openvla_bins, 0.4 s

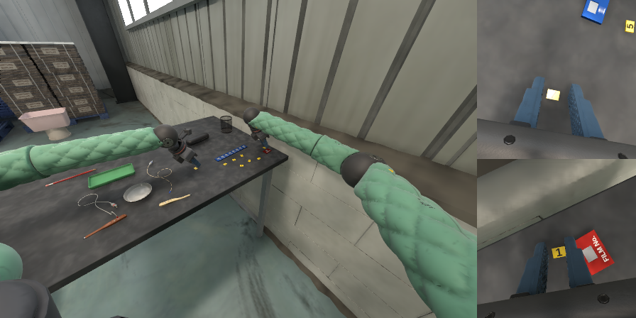R 154 -85 925, 43 61 67, 43 52 -74, 21. L -206 19 760, 31 50 81, 78 36 -52, 29. Camera 484, 0 -82 -57

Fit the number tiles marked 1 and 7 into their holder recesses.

127 129 129 128 128 128 48 128 128 128 128 128 128 68
